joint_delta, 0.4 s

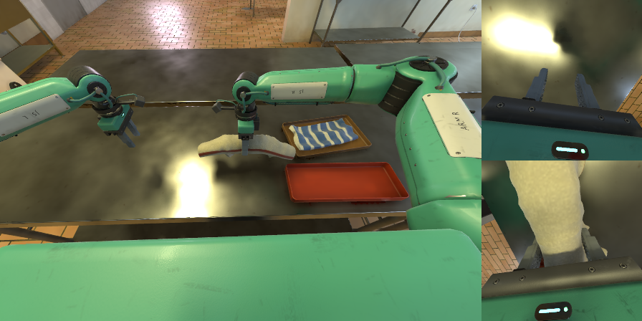R joints 93 22 -100 99 -79 82 -14, 518 -27 115, -18 2 -98, 98 -1 -18, 60. L joints 88 65 -90 107 -92 88 -47, 548 374 136, 0 0 -100, -100 -1 0, 45. Torso joints 708. Base. Camera 128 0 587, 57 -2 -82, -3 -100 0

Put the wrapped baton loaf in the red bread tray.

R512626506570592557448498 B500500500
